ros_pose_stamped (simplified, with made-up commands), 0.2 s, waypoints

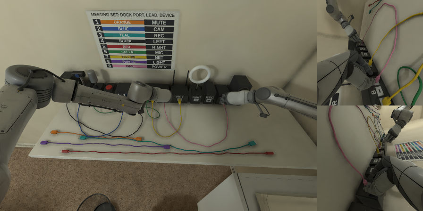R 697 -382 54, 64 -3 -77, 5 100 0, 9, tips 16 33 134, 16 69 135, 7 48 72, -11 44 66. L 696 -31 74, 64 -2 -76, 4 100 0, 4, tips 16 -37 133, 18 -65 135, 7 -49 69, -11 -46 62. Base. Head 0 47. Camera 137 -3 632, 68 0 -73, 0 -100 0
right_pose: {position: {x: 0.6974, y: -0.3824, z: 0.0540}, orientation: {x: 0.022, y: 0.939, z: -0.008, w: 0.342}}
right_gripper: {position: 0.0092}
right_thumb: {thumb_x: 0.0157, thumb_y: 0.0332, thumb_z: 0.1342}
right_index: {index_x: 0.0163, index_y: 0.0688, index_z: 0.1352}
right_middle: {middle_x: 0.0072, middle_y: 0.0484, middle_z: 0.0722}
right_ring: {ring_x: -0.0111, ring_y: 0.0441, ring_z: 0.0657}
left_pose: {position: {x: 0.6958, y: -0.0311, z: 0.0735}, orientation: {x: 0.018, y: 0.939, z: -0.005, w: 0.343}}
left_gripper: {position: 0.0036}
left_thumb: {thumb_x: 0.0164, thumb_y: -0.0369, thumb_z: 0.1334}
left_index: {index_x: 0.0175, index_y: -0.0648, index_z: 0.1348}
left_middle: {middle_x: 0.0072, middle_y: -0.0486, middle_z: 0.0686}
left_ring: {ring_x: -0.0106, ring_y: -0.0455, ring_z: 0.0619}
base: {forward: 0.0000, left: 0.0000, turn_left: 0.000}
head: {pan: -0.001, tilt: 0.819}

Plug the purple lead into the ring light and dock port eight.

right_pose: {position: {x: 0.6900, y: -0.3815, z: 0.0630}, orientation: {x: 0.022, y: 0.940, z: -0.008, w: 0.341}}
right_gripper: {position: 0.0085}
right_thumb: {thumb_x: 0.0159, thumb_y: 0.0333, thumb_z: 0.1342}
right_index: {index_x: 0.0167, index_y: 0.0680, index_z: 0.1353}
right_middle: {middle_x: 0.0072, middle_y: 0.0476, middle_z: 0.0767}
right_ring: {ring_x: -0.0111, ring_y: 0.0437, ring_z: 0.0704}
left_pose: {position: {x: 0.6684, y: -0.0021, z: 0.0959}, orientation: {x: -0.021, y: 0.939, z: 0.010, w: 0.342}}
left_gripper: {position: 0.0033}
left_thumb: {thumb_x: 0.0166, thumb_y: -0.0368, thumb_z: 0.1334}
left_index: {index_x: 0.0165, index_y: -0.0653, index_z: 0.1356}
left_middle: {middle_x: 0.0072, middle_y: -0.0464, middle_z: 0.0747}
left_ring: {ring_x: -0.0106, ring_y: -0.0446, ring_z: 0.0680}
head: {pan: -0.002, tilt: 0.819}
